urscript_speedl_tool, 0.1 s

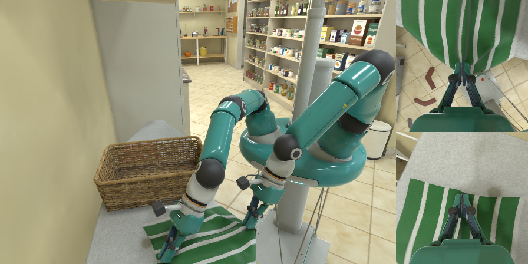R -93 528 396, -49 81 -34, -57 0 82, 2. L 132 514 483, -38 91 -15, -37 0 93, 2. Camera 1426, -1 43 90, 100 3 0

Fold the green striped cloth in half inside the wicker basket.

speedl(in_tool([0.030, 0.000, -0.039, 0.00, 0.00, 0.00]), a=5) # right
rq_move(255) # right
speedl(in_tool([0.017, 0.000, -0.035, 0.00, 0.00, 0.00]), a=5) # left
rq_move(250) # left
